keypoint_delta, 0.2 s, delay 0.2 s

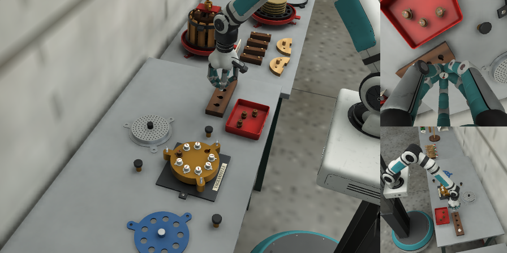R 127 861 1124, 0 100 1, -97 0 26, 11, tips 0 -13 146, 13 -5 146, 8 12 146, -8 11 146, -12 -4 146. Base. Camera 1010, 1 69 72, 100 -2 0

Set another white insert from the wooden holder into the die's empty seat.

R475500388482501490518501505t500512493i483506490m491487491r510486490l517506489
